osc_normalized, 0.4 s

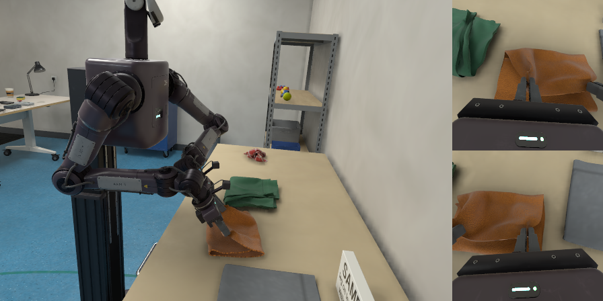R 391 -117 869, 53 18 -83, 33 -94 0, 4. L 359 30 875, 66 13 -74, 19 -98 0, 6. Base. Camera 477 -1002 1417, -11 95 -29, 99 13 6

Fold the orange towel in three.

[-0.198, -0.040, -0.134, 0.009, -0.027, 0.005, 0.95, -0.196, -0.040, -0.136, 0.012, -0.069, 0.004, 0.93, 0.000, 0.000, 0.000]
